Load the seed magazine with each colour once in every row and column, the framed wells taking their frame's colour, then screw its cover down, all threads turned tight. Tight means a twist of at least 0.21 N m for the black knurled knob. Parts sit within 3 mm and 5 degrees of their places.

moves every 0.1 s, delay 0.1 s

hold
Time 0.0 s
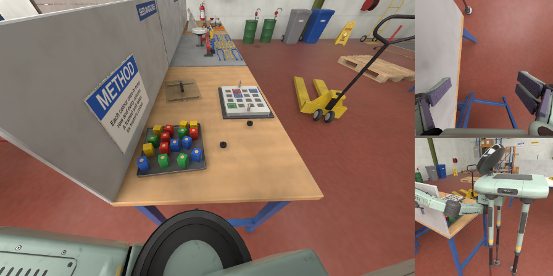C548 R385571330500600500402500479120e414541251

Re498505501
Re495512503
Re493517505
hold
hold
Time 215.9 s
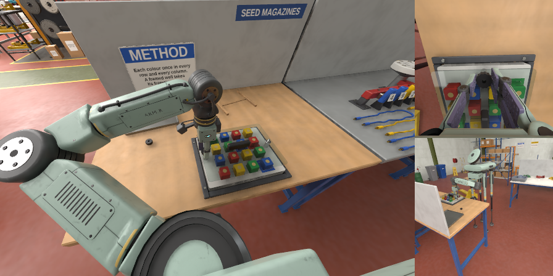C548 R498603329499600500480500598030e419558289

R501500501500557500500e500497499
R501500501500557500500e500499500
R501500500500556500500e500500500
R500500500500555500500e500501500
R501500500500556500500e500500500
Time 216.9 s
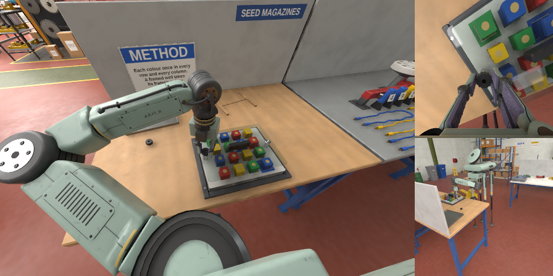C548 R498603329500600500593500463030e418559289

R500500500500534500500
hold
hold
hold
R500500500500500500510
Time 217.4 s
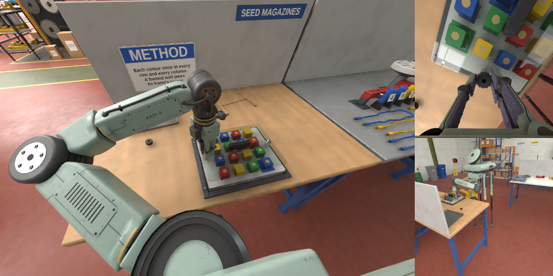C548 R498603329501600500563500422030e418564292

R500500500500500500508
hold
hold
R500500500500488500500
R500500500500466500500e500485494
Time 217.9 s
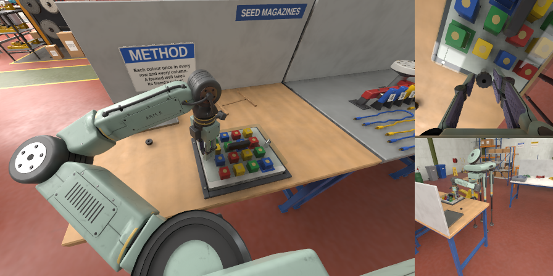C548 R498603329501600500564500423038e418564292

R500500500500451500500
R500500500500446500500e501474489
R500500500500445500500
R500500500500445500500e502472487
R500500500500445500500
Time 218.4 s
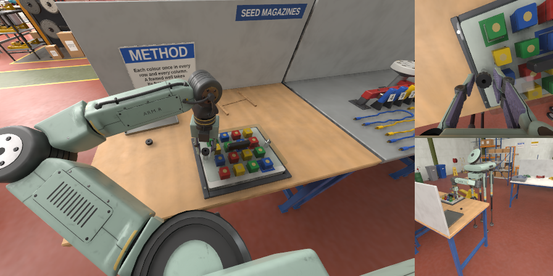C548 R498603329500600500600500503038e419554287

R500499499500445500500e502485493
R500500500500445500500e500493496
R500500500500446500500e500501501
R500500500500446500500e500502501
R500500500500444500500e500500500
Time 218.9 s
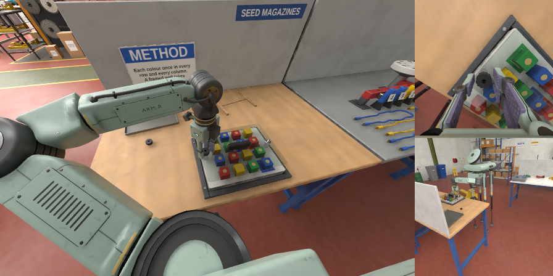C548 R498603329499600500551500586038e420546284

R500500500500445500500e499503501
R500500500500445500500
R500500500500445500500e500499500
R500499500500445500500e501498500
R501500500500445500500e500503502
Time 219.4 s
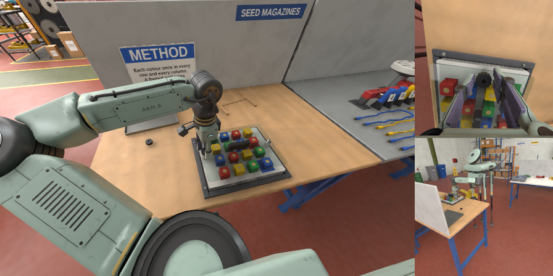C548 R498603329500600500454500589038e420546284

R500500500500446500500e500502501
R500500500500446500500e500500500
R500500500500445500500e499503501
R500500500500445500500e500499499
R500500500500445500500e500499499
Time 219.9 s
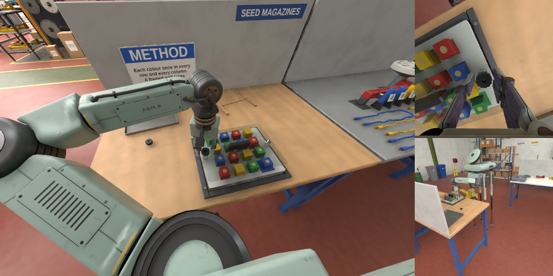C548 R498603329500600500400500510038e420547285

R500500500500445500500e500497498
R500500500500446500500e499502500
R500500500500444500500e499502500
R500500500500444500500e500501500
R500500500500457500500
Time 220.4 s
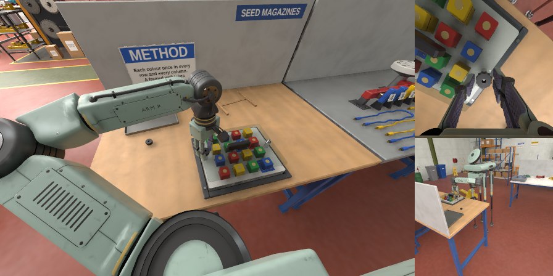C548 R498603329500600500440500420038e420546284

R500500500500480500500
hold
R500500500500500500500
R500500500500500500480
hold
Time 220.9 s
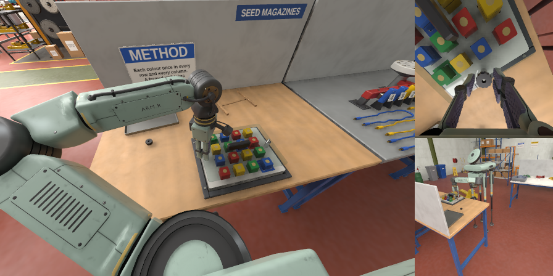C548 R498603329500600500464500407038e420545283

hold
hold
hold
hold
R500500500500512500500
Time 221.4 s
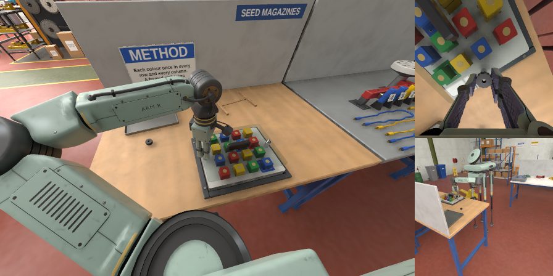C548 R498603329500600500464500407030e420545283

R500500500500534500500
R500500500500550500500
R500500500500556500500e497527513
R500500500500557500500
R500500500500557500500e500510505
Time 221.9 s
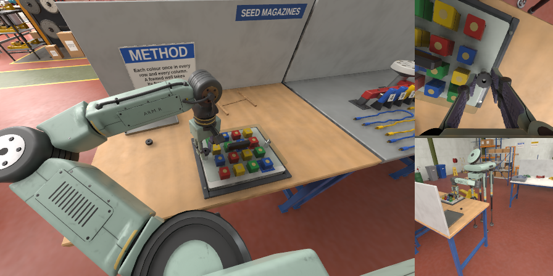C548 R498603329500600500417500445030e419554288

R500500500500556500500e500502501
R500500500500556500500e499497498
R500500500500557500500e500502501
R500500501500556500500e500499500
R500500501500556500500e500498499
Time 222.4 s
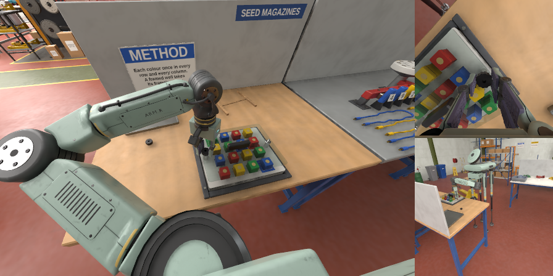C548 R498603329500600500415500553030e419557290

R500501501500556500500e500498499
R500501501500557500500e500500500
R500501501500555500500e499501500
R500501501500555500500e499502500
R500501501500556500500e500503501
